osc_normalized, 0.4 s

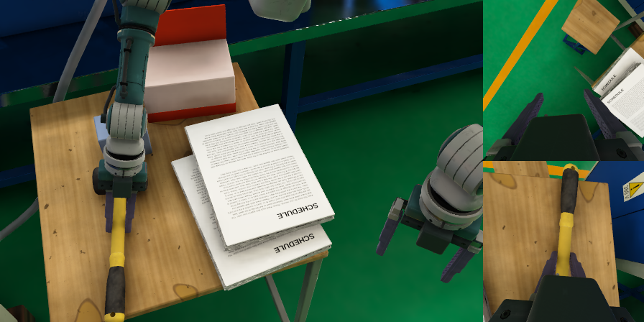R 375 -209 23, 38 -3 -92, 53 -81 24, 23. L 309 288 213, 0 0 -100, 0 -100 0, 80. Camera 693 216 848, -54 -28 -80, -45 89 0

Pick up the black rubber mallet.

[0.012, 0.015, 0.185, 0.000, 0.000, 0.000, 1.00, 0.000, 0.000, 0.000, 0.000, 0.000, 0.000, -1.00]
